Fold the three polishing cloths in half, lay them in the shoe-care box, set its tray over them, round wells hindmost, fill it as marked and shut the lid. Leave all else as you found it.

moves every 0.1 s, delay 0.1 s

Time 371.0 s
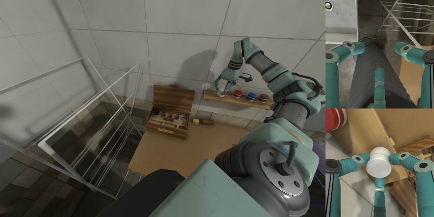C542 R590591391503599510403506475036t500473646i522512646m477513646e613554322 L395551244484597520471476593055t500535647i530482647m469482647e377517171 E462542

R450499478500494500500m513492495
R450504482500494500500
R450511487499494501500
R450517490499494501500
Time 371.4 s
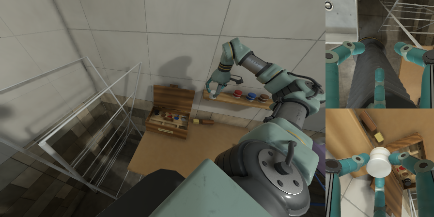C542 R575591385503599511405506469036t500473646i522512646m477513646e613553323 L395551244484597520471476593055t500535647i530482647m469482647e377517172 E462542

R453523494500493501500
R457527497500493500500
R462529501500494500500
R467532505500494501500
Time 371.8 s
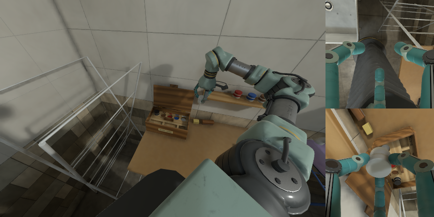C542 R558601384502599510408506461036t500473646i522512646m477513646e607553330 L395551244484597520471476593055t500535647i530482647m469482647e377517171 E462542

R471535509500495501500e482499518 Le500500502
R475539513500495501500
R478542515501495500500
R481545515500495500500
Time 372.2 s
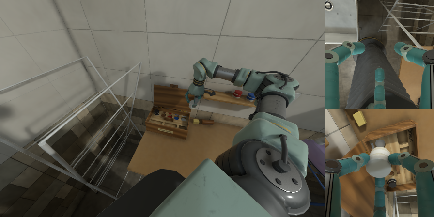C542 R548615389501599510411505455036t500473646i522512646m477513646e600553336 L395551244484597520471476593055t500535647i530482647m469482647e377517171 E462542

R485547514500495500500
R489546513500495501500
R492547512501496501500
R495546511501496501500
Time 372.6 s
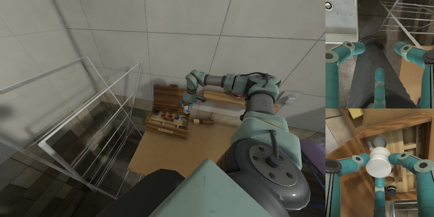C542 R544632394500600510414505450036t500473646i522512646m477513646e594557341 L395551244484597520471476593055t500535647i530482647m469482647e377517171 E462542

R496543508501497500500
R498538505
R498530502
R499522500
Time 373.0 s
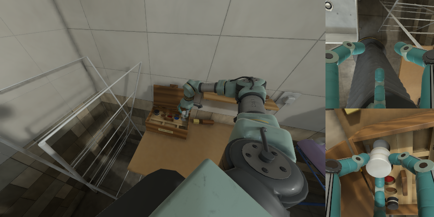C542 R543647396500599510415505448036t500473646i522512646m477513646e589562344 L395551244484597520471476593055t500535647i530482647m469482647e377517171 E462542

R499511498
R500504498
hold
hold
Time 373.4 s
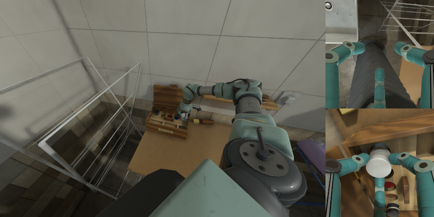C542 R542650396500599510415505448036t500473646i522512646m477513646e588563344 L395551244484597520471476593055t500535647i530482647m469482647e377517171 E462542

Rm512491495
hold
R501499499
R501501500
R501503500
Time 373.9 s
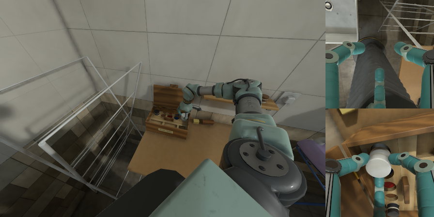C542 R542650396500599510415505448036t500473646i521512646m477512646e588563344 L395551244484597520471476593055t500535647i530482647m469482647e377517171 E462542

R500504500
R500504500
R500504499
R500503499e495499503
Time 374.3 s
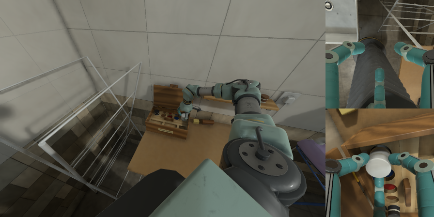C542 R543652397500599510415505448036t500473646i521512646m477512646e587564345 L395551244484597520471476593055t500535647i530482647m469482647e377517171 E462542

R500503499
R500503499
R500504498
R501503498
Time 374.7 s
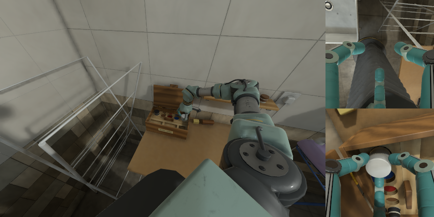C542 R542654397500599510415505448036t500473646i521512646m477512646e586564345 L395551244484597520471476593055t500535647i530482647m469482647e377517171 E462542

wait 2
R500498499
hold
Rt500508497i491495496m510494496
Rt500503499i497498499m503498499
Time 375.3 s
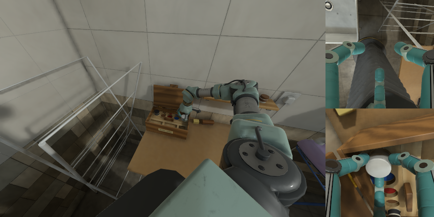C542 R543655397500599510415505448037t500472646i522512646m476513647e586564345 L395551244484597520471476593055t500535647i530482647m469482647e377517171 E462542

Rt500499500i501500500m499500500
Rt500498500i502501500m498501500
hold
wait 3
R500493498
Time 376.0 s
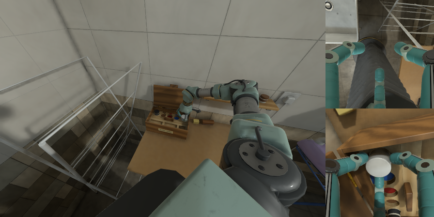C542 R543655397500599510415505448041t500470646i524513646m475514646e586564345 L395551244484597520471476593055t500535647i530482647m469482647e377517171 E462542

R500485498t500499500i501500500m499500500
R500474497
R501465495t500499500i503502500m498501500
R502457493t500499500i503502500m498502500
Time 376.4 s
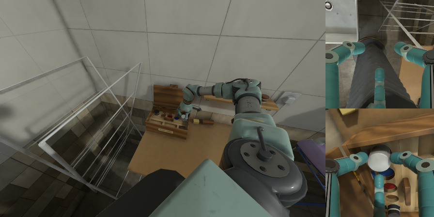C542 R543648396500599511415505448043t500469646i525514646m474514646e589561344 L395551244484597520471476593055t500535647i530482647m469482647e377517171 E462542

R504451491500502500500i503502500
R506449487500503500500t500499500
R509449484500505500500t500499500i501501500
R514450480500505500500m500501500
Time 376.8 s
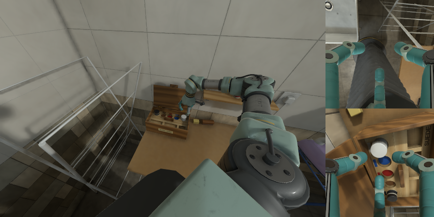C542 R545631393500599511413506450047t500468646i528515646m472516647e595556340 L395551244484597520471476593055t500535647i530482647m469482647e377517171 E462542

R517450479500505500500
R520452479499505500500
R522453480499506500500t500499500i501501500m499500500
R524455483499506500500
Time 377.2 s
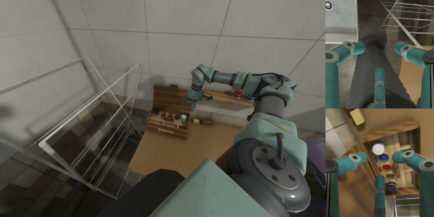C542 R551615386500599511410505456048t500468646i528516646m472516647e604554333 L395551244484597520471476593055t500535647i530482647m469482647e377517171 E462542

R526456486500505500500
R529456489500505500500
R533456491500505500500
R536456493501505499500
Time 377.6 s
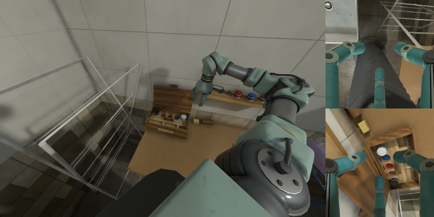C542 R561599382501599511408505462050t500467646i529517646m471516647e610553327 L395551244484597520471476593055t500535647i530482647m469482647e377517171 E462542

R539458494501505499500
R540464495501505499500
R542471496500506500500
R544480498500505500500
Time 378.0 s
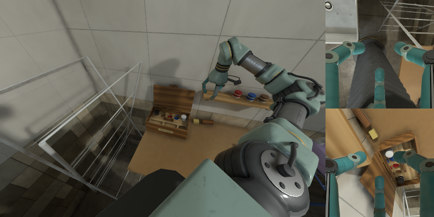C542 R575587381502599512406506467050t500467646i529517646m471516647e614554322 L395551244484597520471476593055t500535647i530482647m469482647e377517172 E462542

R547486499500504500500
R550491502500504499500
R553492505500504499500e508495488 Le500500502
R554494509500504499500e506490491 Le500500502
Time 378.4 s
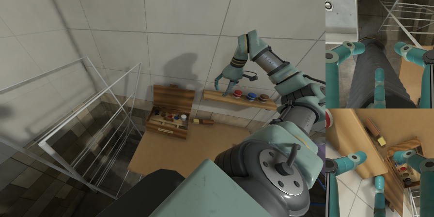C542 R592583382502599512404505472050t500467646i529517646m471516647e617554317 L395551244484597520471476593055t500535647i530482647m469482647e377517172 E462542

R553495512500503499500e503487493
R552497516e499487499
R550499519501502500500e495488506
R543504520e493493510
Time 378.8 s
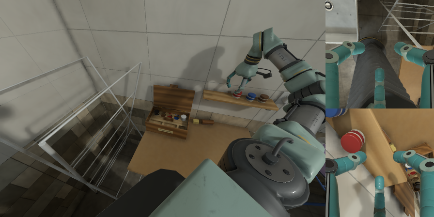C542 R610583388503599511403505475050t500467646i529517646m471516647e618549316 L395551244484597520471476593055t500535647i530482647m469482647e377517172 E462542

R534508518
R521511512
R512513506
R505509501
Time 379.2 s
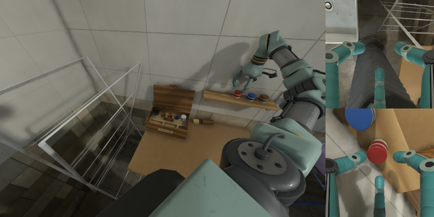C542 R619587393502599512403505476050t500467646i529517646m471516647e616549319 L395551244484597520471476593055t500535647i530482647m469482647e377517171 E462542

R502504499
hold
hold
hold
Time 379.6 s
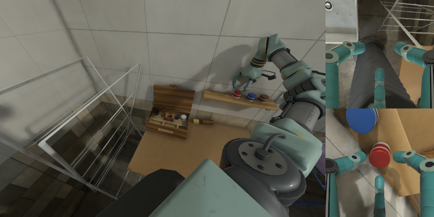C542 R620588393503599512403506476050t500467646i529517646m471516647e616549319 L395551244484597520471476593055t500535647i530482647m469482647e377517172 E462542

R499499499
R499501500500500499500
R499503500
R499505501
R499507500
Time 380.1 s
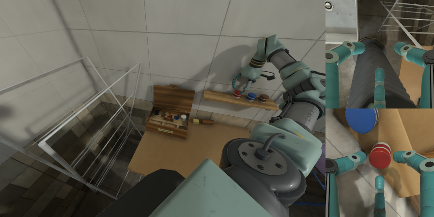C542 R620589394504599512403506476050t500467646i529517646m471516647e616549319 L395551244484597520471476593055t500535647i530482647m469482647e377517172 E462542

R499508499
R500508498
R500507498500500500500
R500505498
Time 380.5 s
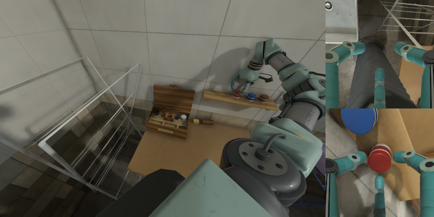C542 R620593394504599512403506476050t500467646i529517646m471516647e616550318 L395551244484597520471476593055t500535647i530482647m469482647e377517172 E462542

R500504498
hold
hold
hold
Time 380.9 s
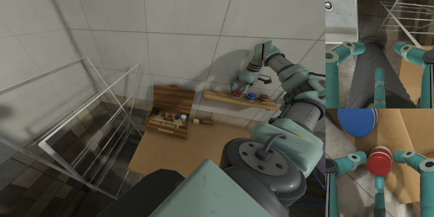C542 R620594394504599512403506476050t500467646i529517646m471516647e616550318 L395551244484597520471476593055t500535647i530482647m469482647e377517172 E462542

Rt500503500i497498500m504498500
Rt500504500i496498500
Ri496498500m504498500
Rt500504500i496498500m504498500
Rt500504500i496498500m504498500
Ri496498500m504498500
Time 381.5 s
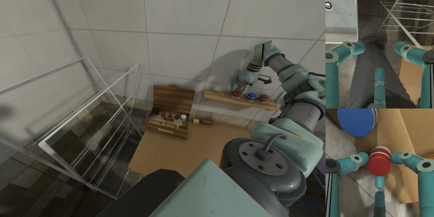C542 R620594394504599512403506476041t500471646i524514646m476514647e616550318 L395551244484597520471476593055t500535647i530482647m469482647e377517172 E462542

Rt500499500i500499500m501499500
Rt500504499i495497498m506496498
Rt500508497i490494496m511493495
Rt500512496i486492494m515492493
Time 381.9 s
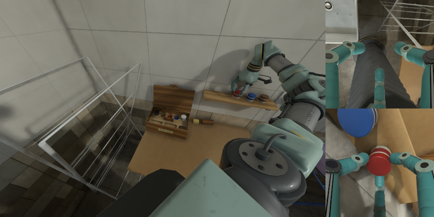C542 R620594394504599512403506476037t500473646i522513646m477513647e616550318 L395551244484597520471476593055t500535647i530482647m469482647e377517172 E462542

hold
Rm513492494
hold
Rt500507498i492495497m508494497
hold
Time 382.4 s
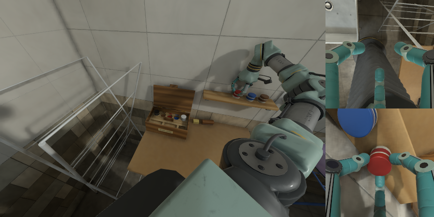C542 R620594394504599512403506476036t500473646i522513646m478513646e616550318 L395551244484597520471476593055t500535647i530482647m469482647e377517172 E462542

hold
R499492498m509494496
R498486496
R492484492500498501500
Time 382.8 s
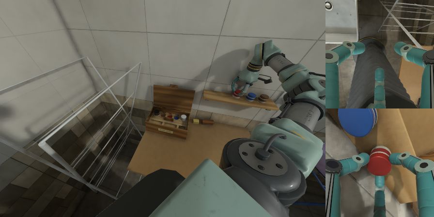C542 R620593394504599512403506476036t500473646i522513646m478513647e616550318 L395551244484597520471476593055t500535647i530482647m469482647e377517172 E462542

R483486486500496500500
R468490480500494500500t500508497i491495496
R454493477500493500500t500509496i489494495m510493495
R447496479500492501500t500510496i488494495m512492495
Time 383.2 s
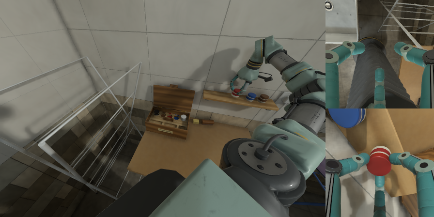C542 R610589389503599512405507470036t500473646i522513646m478513646e619548314 L395551244484597520471476593055t500535647i530482647m469482647e377517171 E462542

R446498483500492501500t500511496i488493494m513491494e500505501
R447501488500492501500
R446503491500492500500
R446505494499491500500i488493495
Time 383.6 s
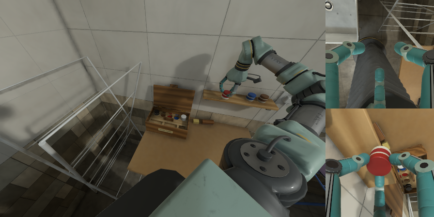C542 R592589384502599512408506461035t500473646i522513646m478512646e618549315 L395551244484597520471476593055t500535647i530482647m469482647e377517172 E462542

R445505496500491500500
R447506499500491501500
R448508502500491501500
R451510505500491501500
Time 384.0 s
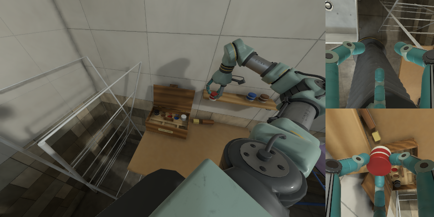C542 R575592384501599512412506453035t500473646i522513646m478512646e615550320 L395551244484597520471476593055t500535647i530482647m469482647e377517172 E462542

R453512508500491500500
R454516511500491500500
R455521512500491500500
R456525512500491501500
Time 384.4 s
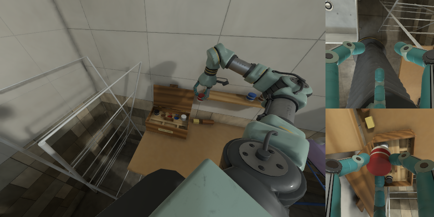C542 R559597387499599512418506443035t500473646i522513646m478512646e608553329 L395551244484597520471476593055t500535647i530482647m469482647e377517172 E462542

R457528511500491501500
R458530511500491500500e472512523
R459531511501491500500e471512522
R460531511501491500500e471513520
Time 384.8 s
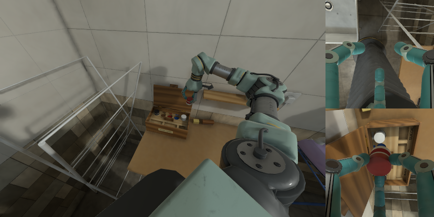C542 R542609392498599511425506434035t500473646i522513646m478512646e596558339 L395551244484597520471476593055t500535647i530482647m469482647e377517171 E462542

R461532511501492500500
R462533513500492500500
R463533515500492501500
R466535515500492501500
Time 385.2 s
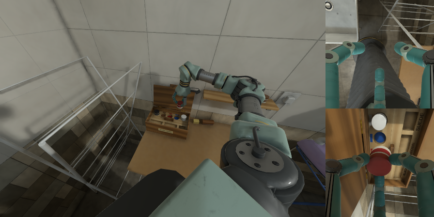C542 R528621397496599511432506427035t500473646i522513646m478512646e585564346 L395551244484597520471476593055t500535647i530482647m469482647e377517171 E462542

R469537514501492500500
R472540513501493500500
R476542512501495500500
R484541508
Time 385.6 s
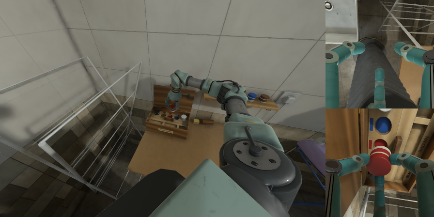C542 R519633402496599510438505422035t500473646i522513646m478512646e577569349 L395551244484597520471476593055t500535647i530482647m469482647e377517171 E462542

R491538505501498500500
R496530502
R498523500i489492495m512491494
R500512499
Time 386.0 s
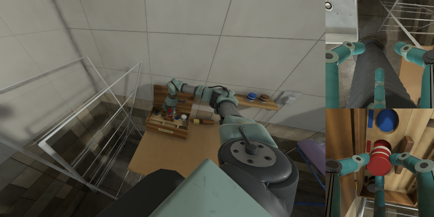C542 R516647404495599511440506420035t500473646i522513646m478512646e569577350 L395551244484597520471476593055t500535647i530482647m469482647e377517171 E462542

hold
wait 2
R500499499
R500500499
R501501499
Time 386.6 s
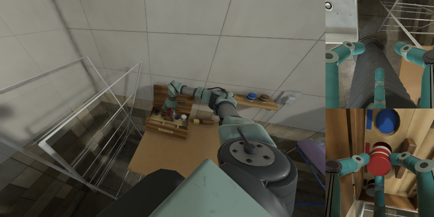C542 R516649404495599511440506420035t500473646i522512646m478512646e569578350 L395551244484597520471476593055t500535647i530482647m469482647e377517171 E462542

R501503499
R501503498
R500504498
R500504499
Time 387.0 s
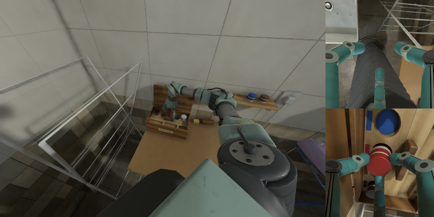C542 R516650404495599511440506420035t500473646i522512646m478512646e569579350 L395551244484597520471476593055t500535647i530482647m469482647e377517171 E462542

R500504499
R500503499
R501502499
R501501499
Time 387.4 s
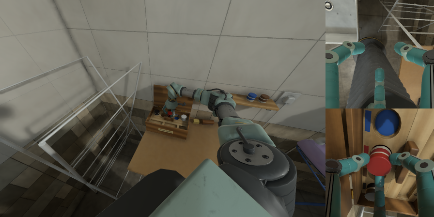C542 R516652404495599511440506420035t500473646i522512646m478512646e569580349 L395551244484597520471476593055t500535647i530482647m469482647e377517171 E462542

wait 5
R501499499
hold
hold
Rt500506498i494496498m506496498
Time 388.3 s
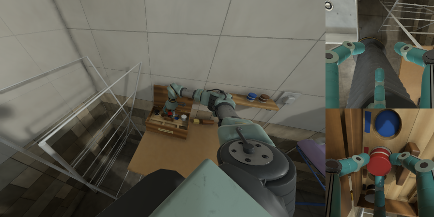C542 R516653404495599511440506420036t500473646i522512646m477513646e568580349 L395551244484597520471476593055t500535647i530482647m469482647e377517171 E462542

Rt500501500i499500500m501500500
Rt500498500i501501500m499501500
Ri501501500m499501500
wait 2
Ri501500500
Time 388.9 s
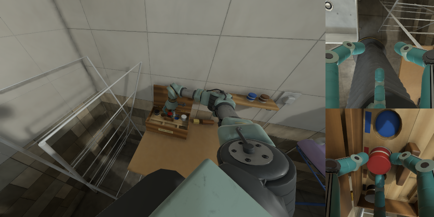C542 R516653405495599511440506420039t500471646i523513646m476514647e568580349 L395551244484597520471476593055t500535647i530482647m469482647e377517171 E462542

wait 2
R500493498i502501500m499500500
R500485498t500498500i503502500m498500500
R501474497
R502466495i502502500m497502500
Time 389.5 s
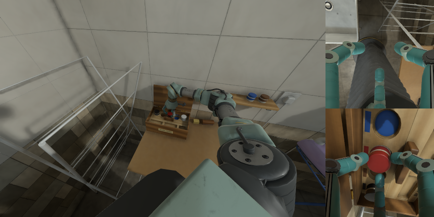C542 R516650404495599511440506420042t500470646i525514646m475514647e570578350 L395551244484597520471476593055t500535647i530482647m469482647e377517171 E462542

R506459492500502500500t500499500i502502500
R510456489500504500500
R515456486499506500500t500499500
R519458484499508500500m499501500
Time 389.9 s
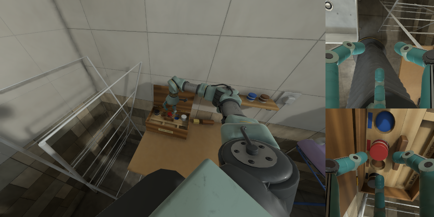C542 R518637402496599512438506422047t500469646i527516646m473515647e576571349 L395551244484597520471476593055t500535647i530482647m469482647e377517171 E462542

R525460482499509500500
R530461480499509500500
R534462480499509500500
R537463479499509500500t500499500i501500500
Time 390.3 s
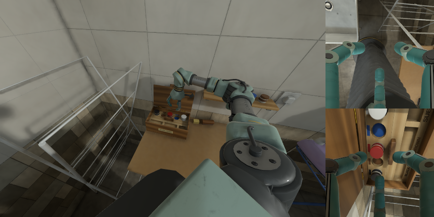C542 R527623396497599511430506429048t500468646i528516646m472516647e586564345 L395551244484597520471476593055t500535647i530482647m469482647e377517171 E462542

R539465480499509500500
R540466481499509500500
R539467483499509500500
R539467485499509500500
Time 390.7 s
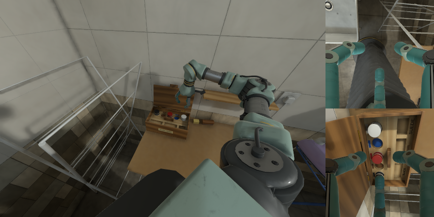C542 R538613390498599511423505436049t500467646i528516646m472516647e595560340 L395551244484597520471476593055t500535647i530482647m469482647e377517171 E462542

R539468486499508500500
R540467487499508500500
R540467487500508499500
R541467487500508499500
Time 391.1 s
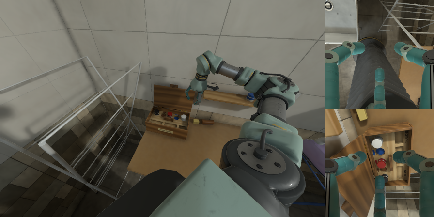C542 R552602386498599510417504444049t500467646i529516646m472516647e604555332 L395551244484597520471476593055t500535647i530482647m469482647e377517171 E462542

R542469486500508499500
R543471486500508500500
R543475486500508500500
R544479486500508500500
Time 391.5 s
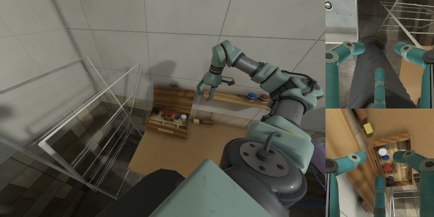C542 R569590381500599511412505453049t500467646i529516646m472516647e613551322 L395551244484597520471476593055t500535647i530482647m469482647e377517172 E462542

R545484487500508499500
R546488488500507499500
R547491491500506500500e514497478
R549492494500506500500
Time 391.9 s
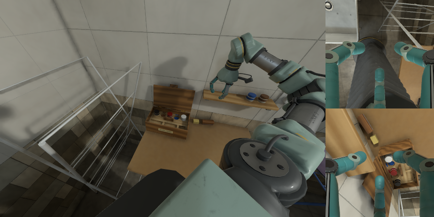C542 R584585377501599511408505462049t500467646i529516646m472516647e619548313 L395551244484597520471476593055t500535647i530482647m469482647e377517172 E462542

R551493497500506500500
R552493500500506499500
R553494502500505499500
R553494504500505499500
